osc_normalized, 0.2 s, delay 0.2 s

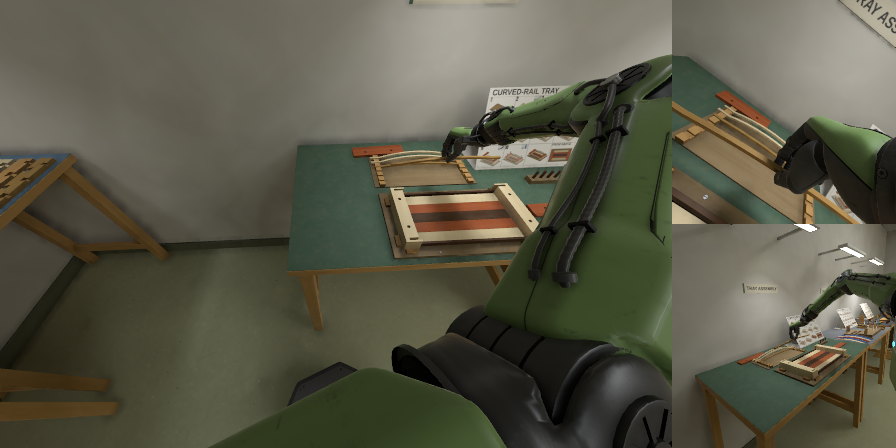R 565 -623 157, 14 -5 -99, 94 -30 15, 3, tips 15 38 124, 24 56 126, 6 56 126, -10 38 58. Base. Head -23 52. Camera 120 -29 603, 57 -24 -78, -39 -92 0

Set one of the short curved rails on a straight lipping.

[-0.123, -0.034, -0.149, -0.003, 0.042, -0.025, 1.00, 0.000, 0.000, 0.000, 0.000, 0.000, 0.000, 0.000, 0.000, 0.000, 0.000, 0.000, 0.000, 0.000, 0.000, 0.000, 0.000, 0.000]
